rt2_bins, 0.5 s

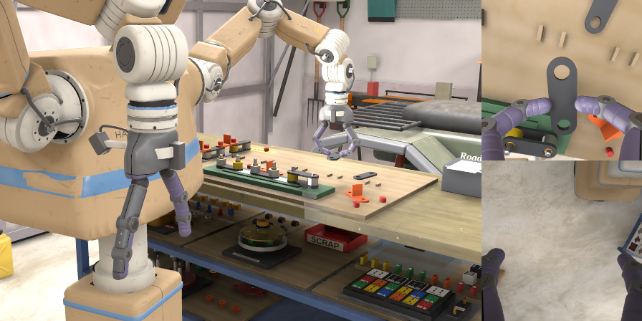R 308 -355 188, 0 0 -100, 0 100 0, 126, tips 0 -74 146, 0 74 147. L 269 616 90, 1 1 -100, 100 4 1, 24, tips 0 22 130, 0 -19 130. Base. Camera 692 -953 469, -40 89 -24, 91 41 1

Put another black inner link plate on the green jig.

0 128 128 128 128 128 128 0 128 128 128 128 128 128 89 111 130 128 128 202 237 128 128 128 128 128 128 128 128 128
